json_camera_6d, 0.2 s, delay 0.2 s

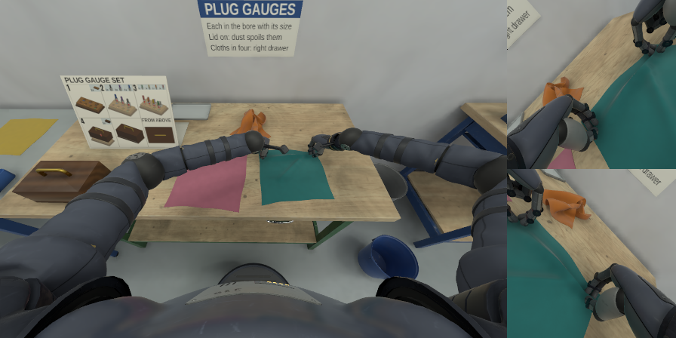R 270 -64 758, -1 57 82, -28 -79 54, 0, tips 16 43 121, 23 58 124, 6 58 124, -10 43 56, -22 42 51. L 43 -56 753, 1 56 83, -27 80 -54, 1, tips 16 -43 122, 23 -58 124, 6 -58 124, -9 -40 64, -21 -39 58. Base. Head 0 54. Camera 1494, 0 -58 -81
{"right": {"position": [0.270, -0.064, 0.758], "rotation": [-0.960, 0.228, -0.165, -0.281, -0.791, 0.543], "gripper": 0.000, "thumb": [0.016, 0.043, 0.121], "index": [0.023, 0.058, 0.124], "middle": [0.006, 0.058, 0.124], "ring": [-0.010, 0.043, 0.056], "little": [-0.022, 0.042, 0.051]}, "left": {"position": [0.043, -0.056, 0.753], "rotation": [0.963, 0.218, -0.160, -0.270, 0.798, -0.538], "gripper": 0.001, "thumb": [0.016, -0.043, 0.122], "index": [0.023, -0.058, 0.124], "middle": [0.006, -0.058, 0.124], "ring": [-0.009, -0.040, 0.064], "little": [-0.021, -0.039, 0.058]}, "base": [0.000, 0.000, 0.000], "head": [0.002, 0.949]}

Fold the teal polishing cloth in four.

{"right": {"position": [0.270, -0.064, 0.760], "rotation": [-0.960, 0.227, -0.165, -0.281, -0.791, 0.544], "gripper": 0.000, "thumb": [0.018, 0.063, 0.112], "index": [0.022, 0.047, 0.120], "middle": [0.006, 0.046, 0.119], "ring": [-0.010, 0.043, 0.056], "little": [-0.021, 0.042, 0.051]}, "left": {"position": [0.043, -0.056, 0.755], "rotation": [0.963, 0.218, -0.160, -0.270, 0.797, -0.539], "gripper": 0.000, "thumb": [0.015, -0.039, 0.124], "index": [0.024, -0.057, 0.125], "middle": [0.007, -0.057, 0.125], "ring": [-0.010, -0.040, 0.067], "little": [-0.022, -0.039, 0.059]}, "base": [0.000, 0.000, 0.000], "head": [0.001, 0.949]}
